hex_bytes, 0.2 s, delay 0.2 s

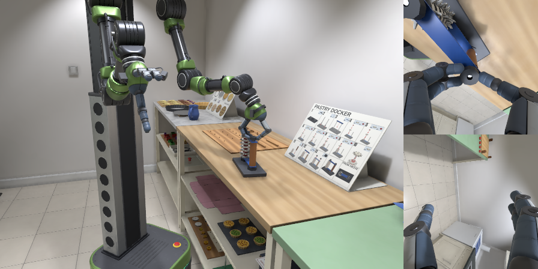R -125 107 675, 40 45 -80, 21 -89 -40, 126, tips 0 -75 146, 12 74 147, -12 74 147. L 220 330 1132, 0 100 0, 83 0 -56, 21, tips 0 20 129, 12 -18 131, -12 -19 131. Base. Camera 482, 0 26 96, 100 -1 0

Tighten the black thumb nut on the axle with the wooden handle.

8008008008008008000008008008008008008008008008008008008008037F22E6C79800800800800800800800800800800800800
